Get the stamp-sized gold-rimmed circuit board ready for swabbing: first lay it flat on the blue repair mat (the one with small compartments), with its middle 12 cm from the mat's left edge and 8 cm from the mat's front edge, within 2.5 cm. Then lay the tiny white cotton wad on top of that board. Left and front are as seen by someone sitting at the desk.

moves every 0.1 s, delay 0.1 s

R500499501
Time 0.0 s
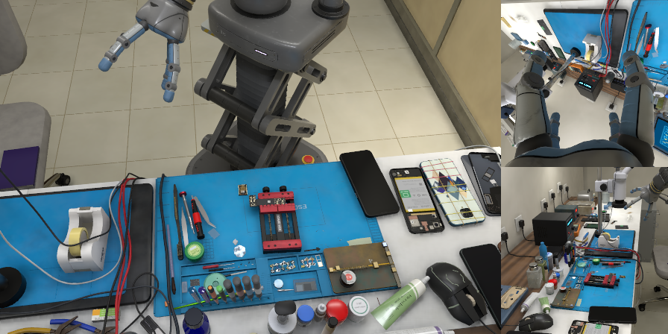C553 R457619386452569446574499433126t500427623i572500623m500572623r428500623e505540469

Ri502500499r498500499
Ri509500496r491500496
Ri512500494r488500494
Ri520500488r480500488
hold
Ri512500491r488500491
Ri506500495r494500495
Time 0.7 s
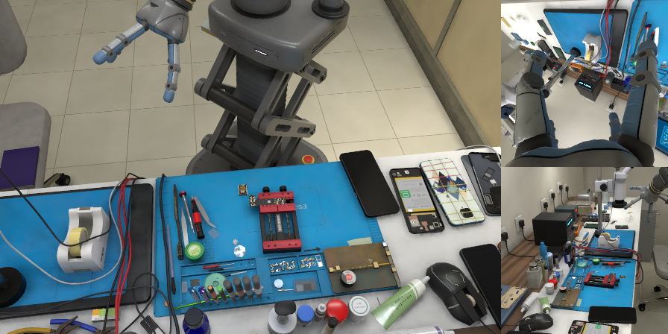C553 R457619386452569446574499433126t500427623i592500612m500572623r408500612e505540469

hold
Rt500501500m500499500
R504503502499504498500t500512500m500488500
R511511502498509495500
R515515502498513493500t500511500m500489500
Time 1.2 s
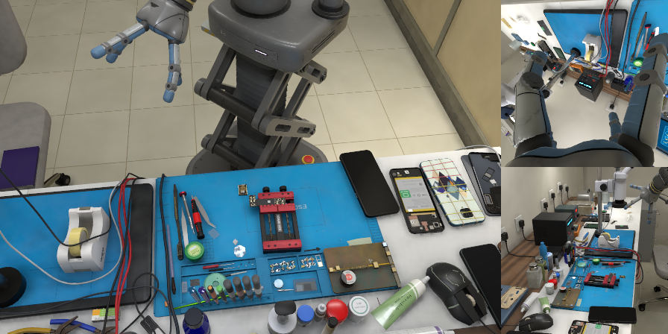C553 R458620386451569447572497430119t500434624i596500609m500566624r404500609e505540468

R515516502497515492500t500507499m500490499
R514515502497516491500t500506500m500490500
R513514502497517491500t500505500m500489500
R512512502497517491500t500506500m500488500
R512511502498516491500t500507500m500489500
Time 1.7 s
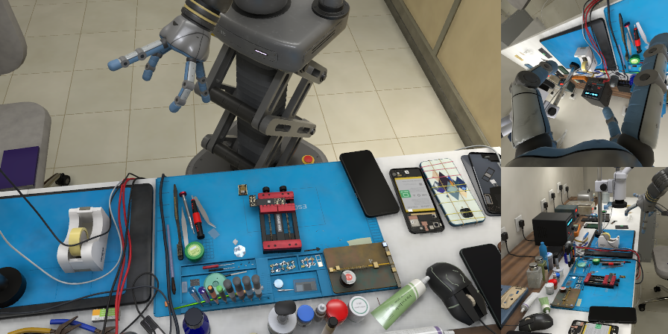C553 R465628387449574457550484415094t500444623i596500609m500552623r404500609e506542463

R511511502498516491500t500508500m500489500
R510511501497516492500t500508500m500488500
R510511502497516492500t500508500m500488500
R510510502497516491500t500507500m500488500
R509509502497516491500t500511500m500487500
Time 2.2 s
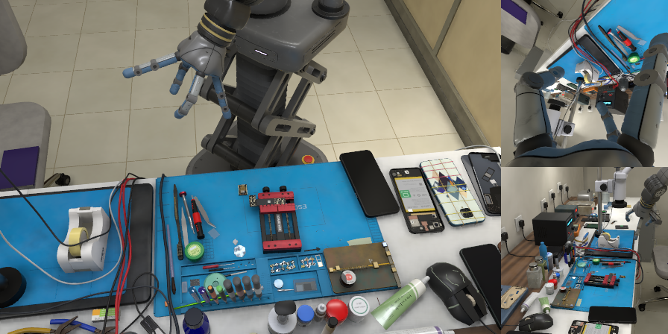C553 R472636387449581469515474405064t500457623i596500609m500534624r404500609e508545456

R509509502497516491500t500512500m500487500
R509509501497516491500t500512500m500487500
R509509501497516491500t500513500m500493500
R509509502497516491500t500513500m500493499
R509509502497516492500t500513499
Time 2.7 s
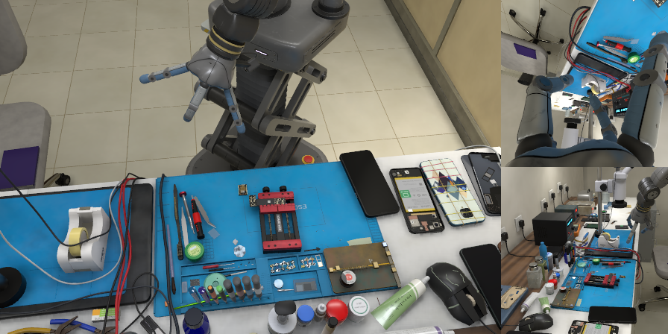C553 R477641387455587479482468407031t500474624i596500609m500518624r404500609e508547451

R509509502497516492500t500503498m500492497
R509509502497516491500t500509495i498500502m500482491r502500502
R509509502497516491500t500503499i499500500m500495498r501500500
R509509501497516491500t500511496i498500502m500489494r502500502
R509510502497516491500t500514493i496500503m500485490r504500503
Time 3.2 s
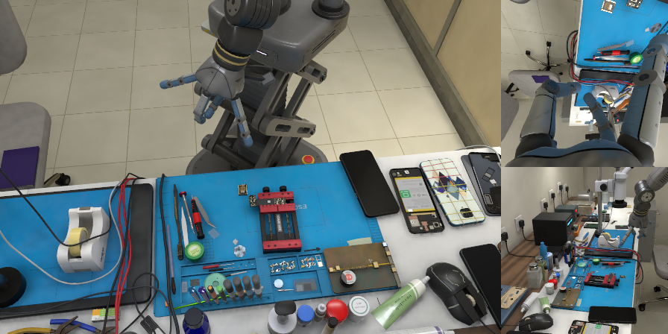C553 R482647388464592486450468420006t500486621i594500610m500506619r406500610e508550447

R508509502497516491500t500498503i502500498m500509505r498500498
R509509502497516491500i503500497m500513507r497500497
R509510502497516491500
R509510502497516491500
R509510502498516491500
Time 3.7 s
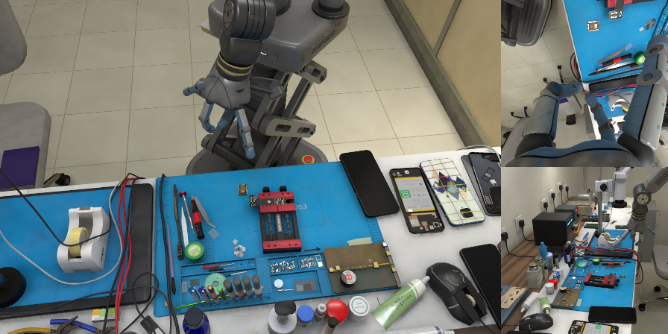C553 R488653388476597490424475441014t500486623i595500609m500513623r405500609e507552444

R510511502498516492500
R510511502497516492500
R510512502497516491500
R510513502497516491500
R510514501497516491500
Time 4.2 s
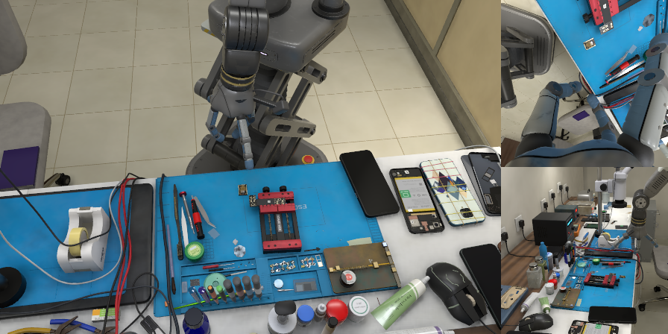C553 R493660388489599490406486468016t500485623i596500609m500514623r404500609e506554441

R510515500497516491500
R509519497497515492500
R508523495497513493500
R505524493498509495500
R503523492
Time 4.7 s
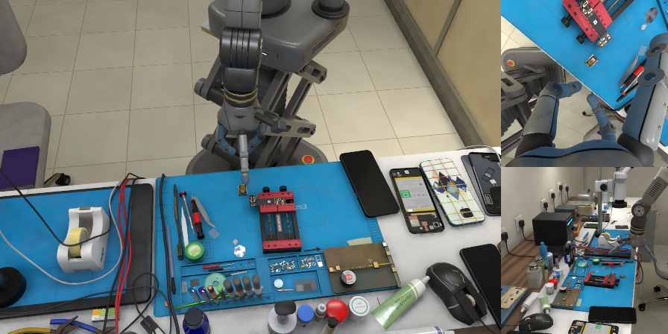C553 R498669386499599487400498493016t500485623i596500609m500514623r404500609e505559436

R502515494
R501506498
hold
hold
hold
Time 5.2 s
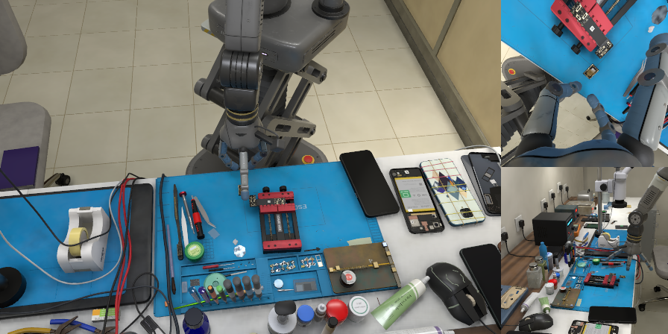C553 R499676384500599486400500496016t500485623i596500609m500514623r404500609e504564431

hold
R500497502
hold
hold
hold
R498509496
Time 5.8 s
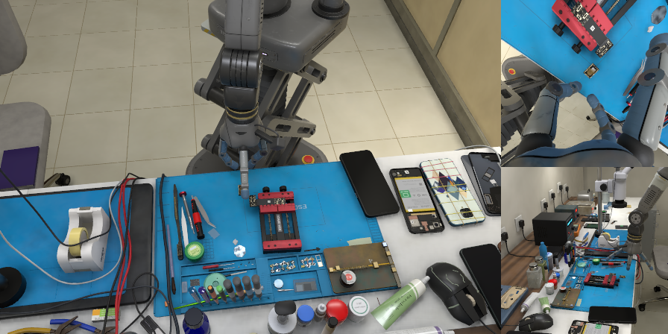C553 R499676384500599486400500496016t500485623i596500609m500514623r404500609e505564432

R497518491
R497521489
R498519490
R499516494
R500512498
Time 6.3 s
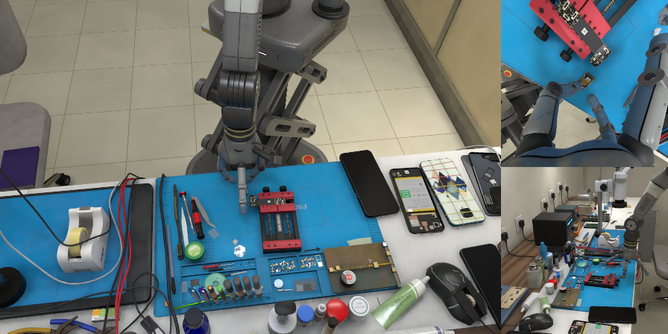C553 R498686379500599487400500496016t500485623i596500609m500514623r404500609e503573425

R500508500
R500506501
hold
hold
hold
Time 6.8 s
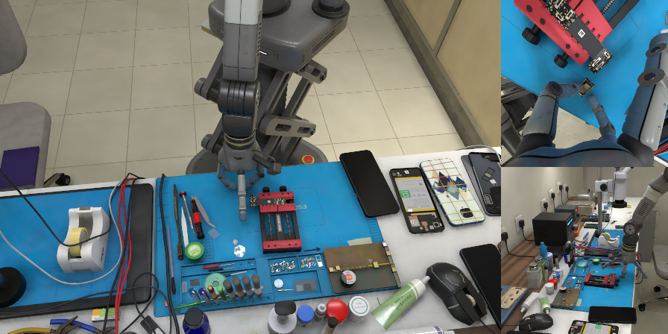C553 R498688378500599486400500496015t500486623i596500609m500515623r404500609e503575425

hold
R499502501t500499501
R499500501
R499499501
Rt500499501
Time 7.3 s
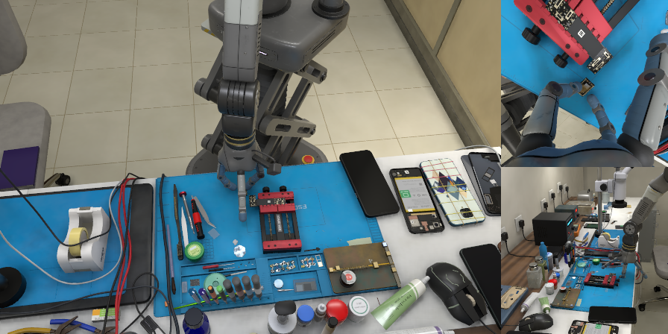C553 R498688378500599486400500496015t500486623i596500609m500514623r404500609e503575425

hold
hold
hold
R498494499501493500500
R496488496502485501500
